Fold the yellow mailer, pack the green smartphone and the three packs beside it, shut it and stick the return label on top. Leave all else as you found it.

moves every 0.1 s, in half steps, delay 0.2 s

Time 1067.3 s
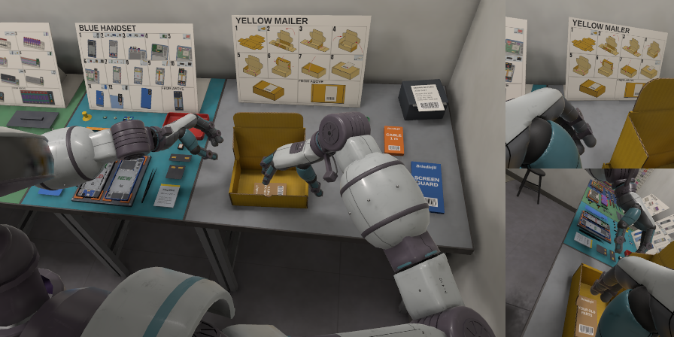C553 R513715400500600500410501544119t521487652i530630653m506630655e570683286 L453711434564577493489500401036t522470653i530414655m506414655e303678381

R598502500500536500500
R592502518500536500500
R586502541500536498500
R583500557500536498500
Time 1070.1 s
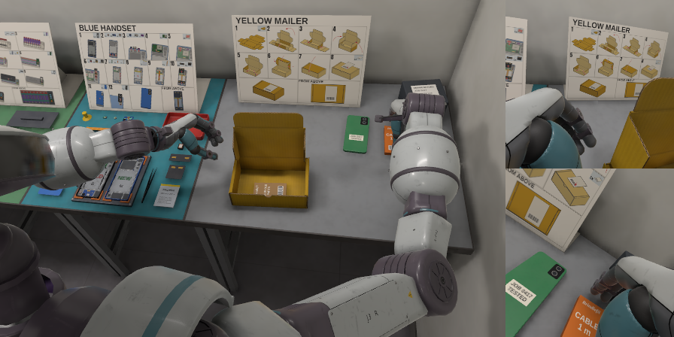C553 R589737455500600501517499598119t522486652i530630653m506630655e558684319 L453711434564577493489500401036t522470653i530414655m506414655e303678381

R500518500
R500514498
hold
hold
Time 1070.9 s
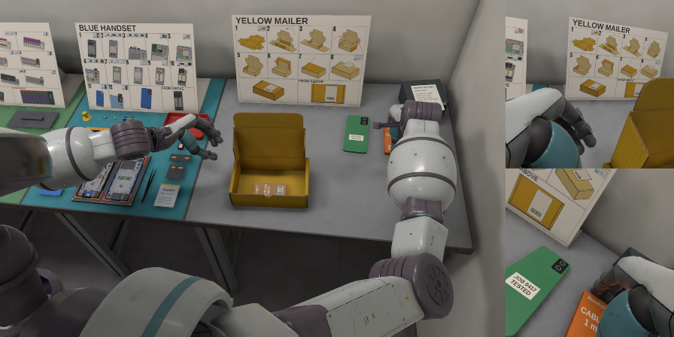C553 R589740455501600503517497598119t522486652i530630653m506630654e557686319 L452711434564577493489500401036t522470653i530414655m506414655e303678381

R500502500t500506501i500496501m500497501
Rt500507501i500495500
Ri500495500m500497501
Ri500496500m500494501
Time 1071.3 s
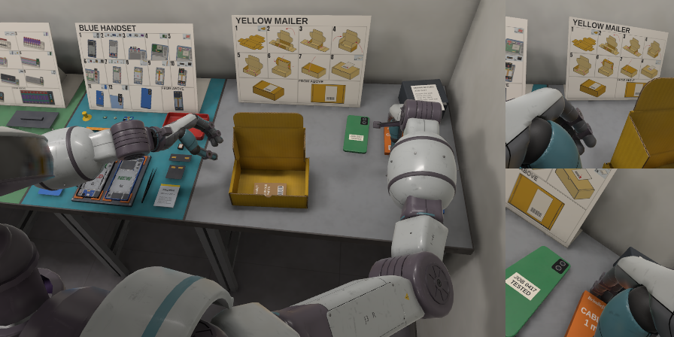C553 R589740456501600502517498598117t521490652i530625655m506630654e557685319 L452711434564577493489500401036t522470653i530414655m506414655e303678381

Rt500498501i500502500
Ri500502500
Rm500494500
hold
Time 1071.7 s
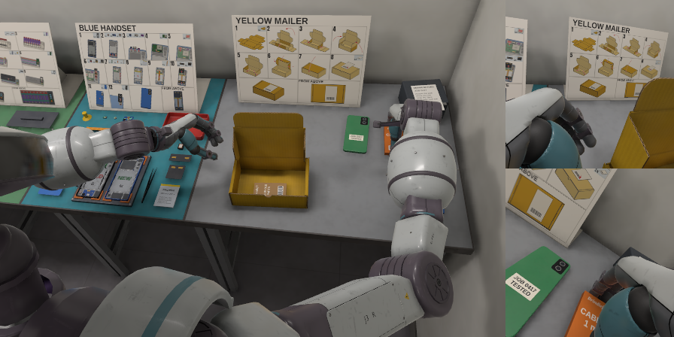C553 R589740456501600502517498598114t521491653i530624655m506629654e557685319 L452711434564577493489500401036t522470653i530414655m506414655e303678381

Rm500494500
Rm500493501
R500498498
R500492498m500493501
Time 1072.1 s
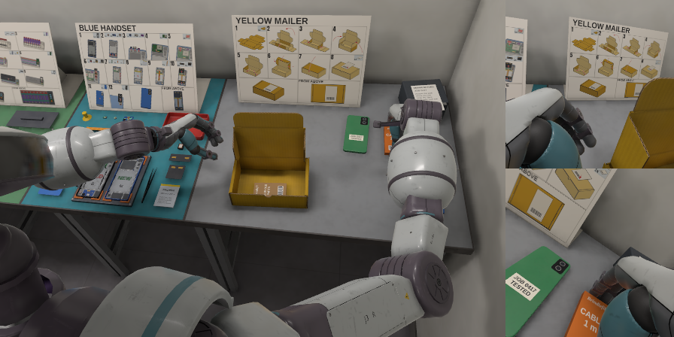C553 R589740456501600502517498598114t521490653i530624654m506625654e557685319 L452711434564577493489500401036t522470653i530414655m506414655e303678381

R502484500m500495500
R500474502m500495500
R500464500m500495500
R500458498m500495500
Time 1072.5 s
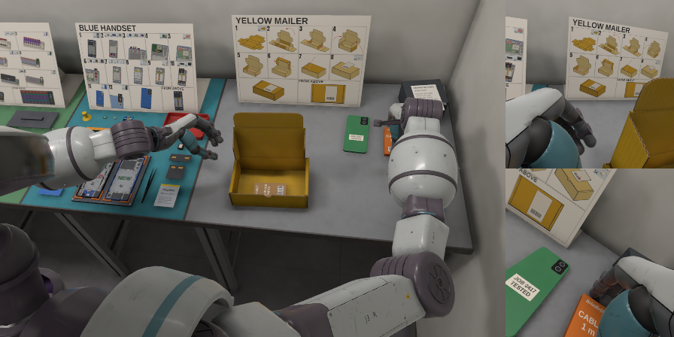C553 R589737456501600501517499598111t521490653i530624654m506618654e558684319 L453711434564577493489500401036t522470653i530414655m506414655e303678381

R500452500m500495500
R500454500m500495500
R500470502m500495500
R500490500m500495500
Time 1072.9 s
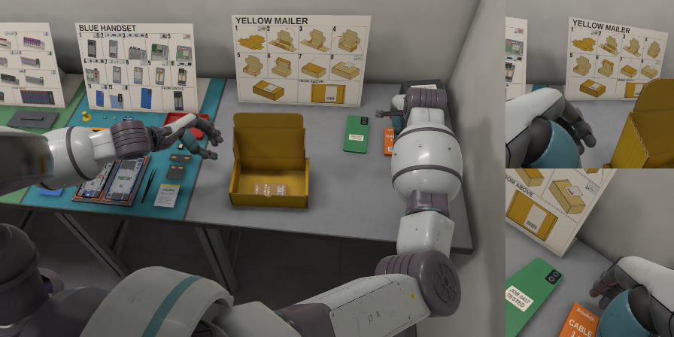C553 R589728455501600501517499598107t521490653i530624654m506612654e560681319 L453711434564577493489500401036t522470653i530414655m506414655e303678381

Rm500495500
Rm500495500
Rm500495500
Rm500495500
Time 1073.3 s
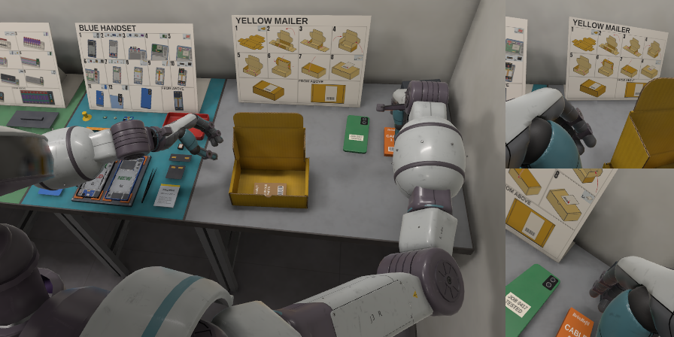C553 R589725455501600501517499598104t521490653i530624654m506605655e560681319 L452711434564577493489500401036t522470653i530414655m506414655e303678381

Rm500495500
R500498498m500495500
Rm500495500
R502500500m500495500
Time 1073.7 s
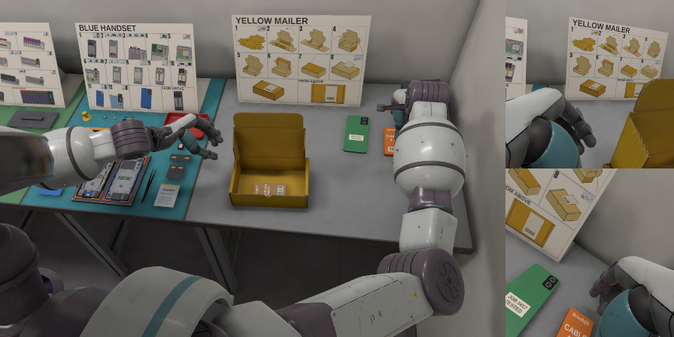C553 R589725455501600501517499598101t521490653i530624654m506599655e560681319 L452711434564577493489500401036t522470653i530414655m506414655e303678381

Rm500495500
Rm500495500
R493490493500498500500m500495500e511494489
R482466475500490500500m500495500
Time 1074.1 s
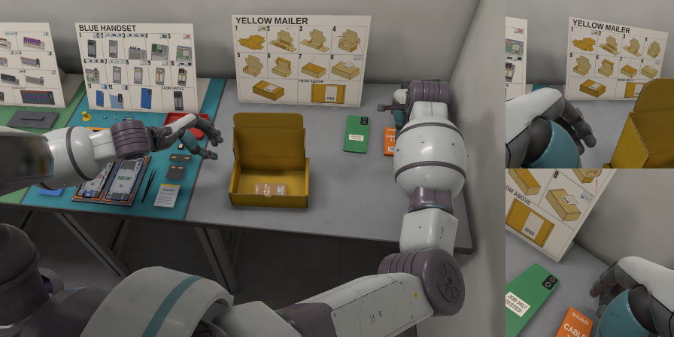C553 R589725455501600501517499598098t521490653i530624654m506593655e560681319 L453711434564577493489500401036t522470653i530414655m506414655e303678381

R470456454500480500500m500495500
R458470435500470502500m500495500
R449488424498464502500m500495500 L500500498
R447494422498462502500m500495500
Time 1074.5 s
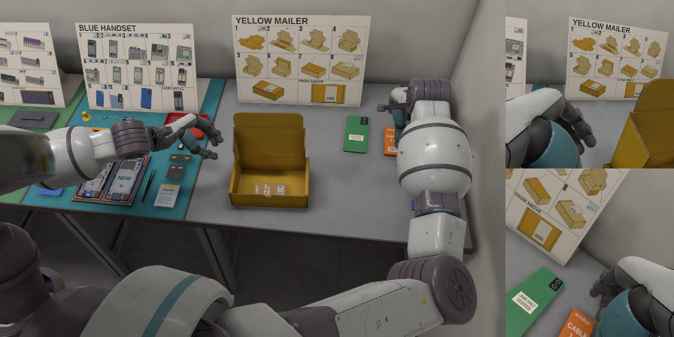C553 R584718448501600501507499600095t521490653i530624654m506587655e566680309 L453711435564577493489500401036t522470653i530414655m506414655e303678381

R445494420498462502500m500495500
R445494420496462502500m500495500
R443494421496462504500m500495500
R439494423496462504500m500495500
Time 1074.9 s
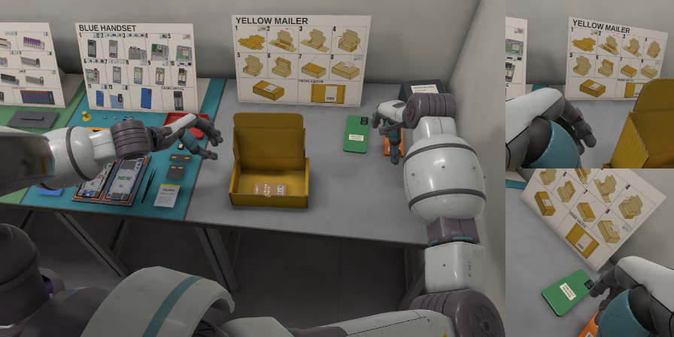C553 R572717431502600501479499598092t521490653i530624654m506580655e571680294 L453711434564577493489500401036t522470653i530414655m506414655e303678381

R434498427498462502500m500495500
R424498434498462502500m500495500
R416500439496462504500m500495500
R413500441496462504500m500495500
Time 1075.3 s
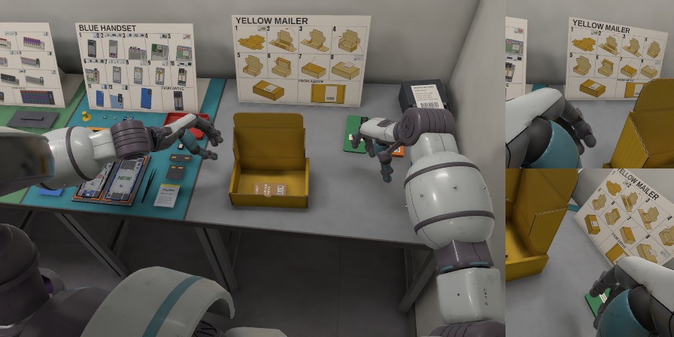C553 R558715415502600501452500588089t521490653i530624654m506574655e574678282 L453711434564577493489500401036t522470653i530414655m506414655e303678381

R409500446498460502500m500495500
R406500454498460502500m500494500
R405500470498462502500t500508502i500495501m500499499
R401500490498462502500t500503500i500498500m500499499
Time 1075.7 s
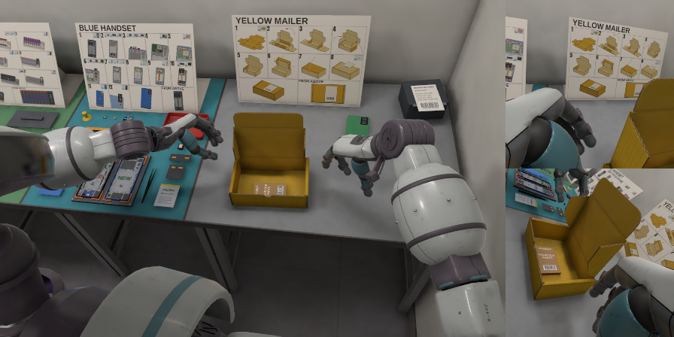C553 R539715403501600501429500570086t521490653i530624654m506568655e574679278 L452711434564577493489500401036t522470653i530414655m506414655e303678381

R396500507498462502500t500505500i500496500m500499500
R393500515498462502500t500503499i500497499
R395502521500462502500t500504500i500496500
R402502526502462502500t500505500i500495500
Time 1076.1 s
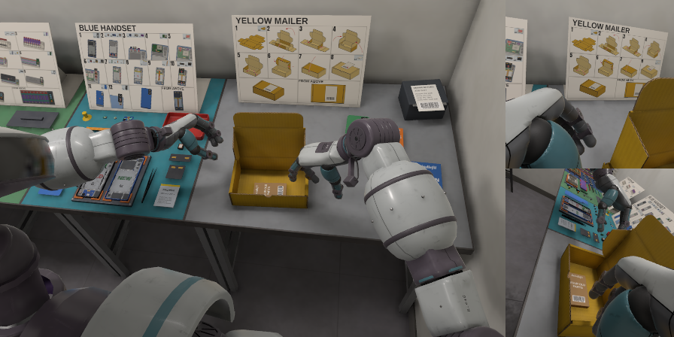C553 R517715402501600501412500548077t522496653i530620655m506565654e569685290 L453711434564577493489500401036t522470653i530414655m506414655e303678381

R409504534504462500500t500506500i500494500
R415508541506464499500i500495500
R433510536506472501500t500505500i500495500
R467506519504486502500t500506500i500494500
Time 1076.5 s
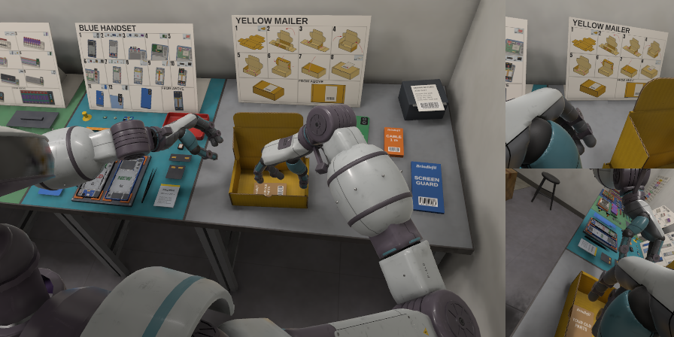C553 R496716408500600503402500520066t522502653i530613654m506565655e559690308 L453711434564577493489500401036t522470653i530414655m506414655e303678381

R492500505t500506500
Rt500507500i500495500
R502500498500500500500t500507500i500495500
Rt500508500i500495500
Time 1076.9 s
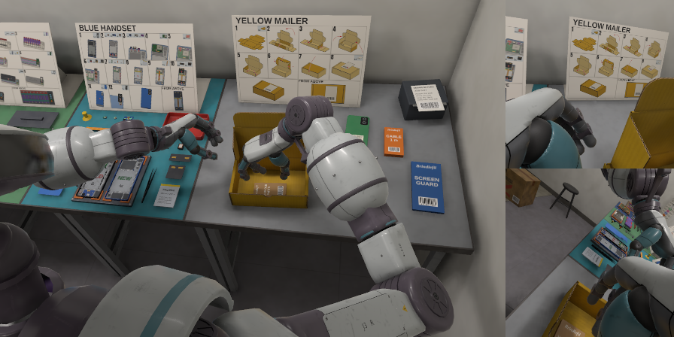C553 R489717412499600505401499511056t522509653i530607654m506565655e556691312 L452711434564577493489500401036t522470653i530414655m506414655e303678381

Rt500508500i500495500
Rt500508500i500495500
Rt500507500i500495500
Rt500507500i500495500
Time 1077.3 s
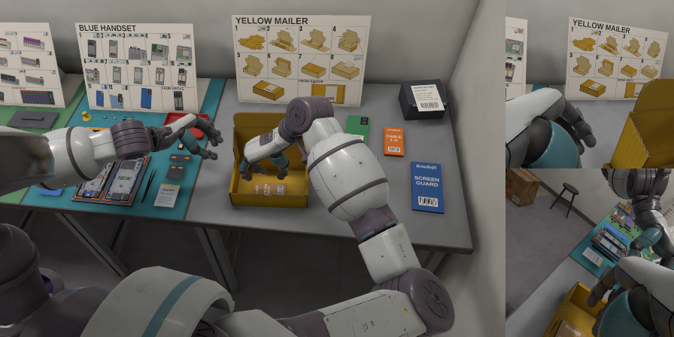C553 R490717412500600505401499511044t522518653i530601654m506565655e556691312 L452711434564577493489500401036t522470653i530414655m506414655e303678381

Rt499506500i500495500
Rt499506500i500495500
Rt500506500i500495500
Rt500506500i500495500
